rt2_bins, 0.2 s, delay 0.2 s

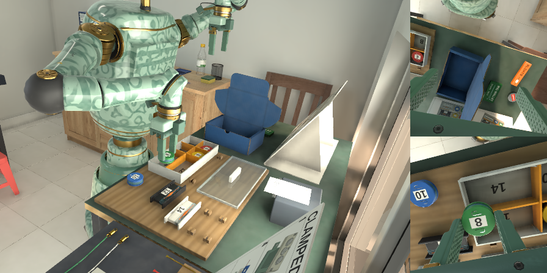R 374 -273 87, -1 0 -100, 6 100 0, 44. L 330 138 337, 0 0 -100, 0 100 0, 110. Camera 765 -920 519, -35 83 -44, 90 43 10

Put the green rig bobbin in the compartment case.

0 126 165 129 127 128 126 175 128 128 128 128 128 128 0
